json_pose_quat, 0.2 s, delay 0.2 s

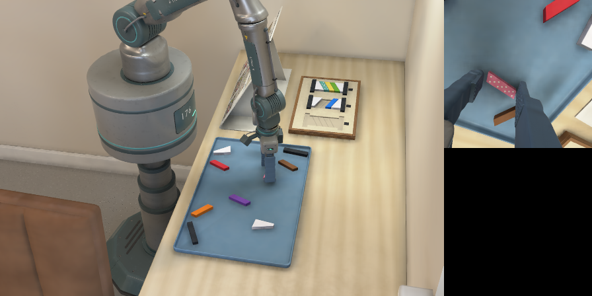R 466 -64 803, -6 10 -99, -47 88 11, 61. Base. Camera 958 -1368 1992, -35 70 -63, 91 41 -5
{"arm": {"position": [0.466, -0.064, 0.803], "rotation": [0.015, 0.243, -0.968, -0.055], "gripper": 0.061}, "base": [0.000, 0.000, 0.000]}

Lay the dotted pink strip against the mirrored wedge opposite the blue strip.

{"arm": {"position": [0.466, -0.064, 0.802], "gripper": 0.053}}
